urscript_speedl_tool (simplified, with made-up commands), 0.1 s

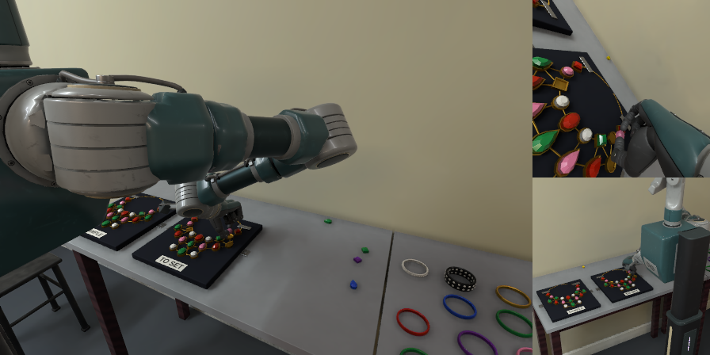R -116 454 668, 27 96 9, 21 -15 97, 5, tips 18 32 107, 18 59 108, 7 45 63, -10 42 56, -22 41 51. Base. Camera 491, -1 39 92, 100 3 0

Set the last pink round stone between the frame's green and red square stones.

speedl(in_tool([0.004, -0.001, -0.001, 0.00, 0.00, 0.00]), a=5)
rq_move(255)
set_thumb([0.000, 0.000, 0.000])
set_index([0.000, 0.000, 0.000])
set_middle([0.000, 0.000, 0.000])
set_ring([0.000, 0.000, 0.000])
set_little([0.000, 0.000, 0.000])
set_base([0.000, 0.000, 0.00])
